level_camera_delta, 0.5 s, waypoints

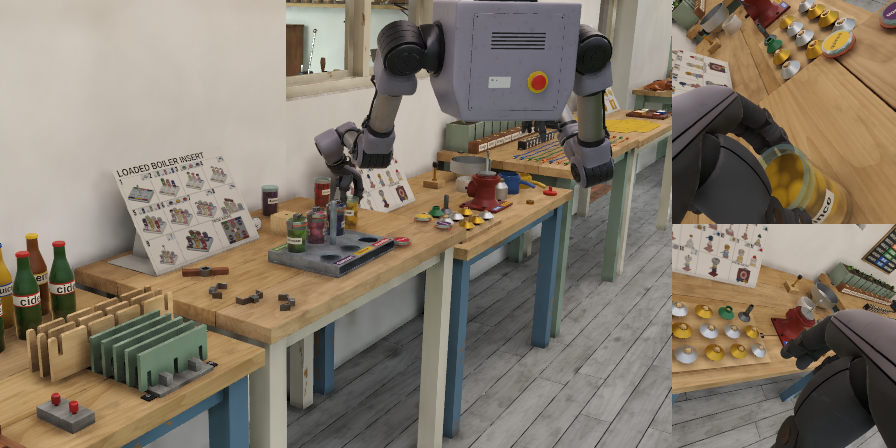R 607 392 2391, -1 100 6, -19 -6 98, 96, tips 15 -12 123, 26 105 124, 5 106 125, -16 106 122, -40 102 103. L 55 620 2418, 0 100 0, -56 0 -83, 47, tips 13 -16 124, 23 -77 125, 5 -78 125, -11 -40 61, -27 -38 56. Base. Camera 709, 0 28 96, 100 -2 0

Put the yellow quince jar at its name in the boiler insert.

R500500500t500500500 L520471465500511500485t510439468i497535488m500534486r500499495l500499497 B500500500
